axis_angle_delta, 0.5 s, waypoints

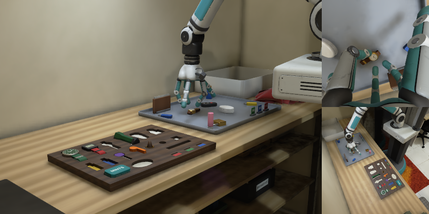R 583 -167 831, 0 1 -100, 100 -5 0, 39, tips 0 -27 146, 113 -37 129, 16 22 147, -16 22 146, -112 -37 129. Base. Camera -108 1140 1179, 52 -82 -24, -85 -53 -1

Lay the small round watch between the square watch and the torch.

position: 0.3 -0.8 -0.8; rotation: -0.95 -0.29 -0.10 0.4; gripper: 3.8; thumb: 0.0 -0.1 0.1; index: 0.0 0.0 0.0; middle: 0.1 0.0 0.0; ring: 0.0 -0.1 0.1; little: -0.1 0.0 0.0
base: 0.0 0.0 0.0
